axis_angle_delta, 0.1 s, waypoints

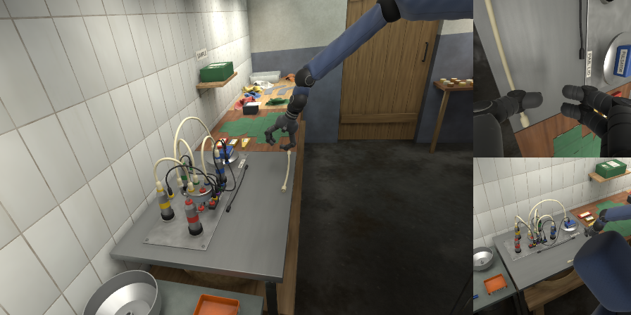R 574 -869 115, 35 -25 -90, 75 -50 43, 27, tips 0 -25 158, 15 24 160, -15 24 160. Base. Camera 883 288 701, -8 -88 -47, -98 15 -12

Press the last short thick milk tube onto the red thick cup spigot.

position: -4.4 -3.9 -3.0; rotation: 0.17 0.90 0.39 13.0; gripper: 2.7; thumb: 0.0 0.0 0.0; index: 0.0 0.0 0.0; middle: 0.0 -0.1 0.0
base: 0.0 0.0 0.1
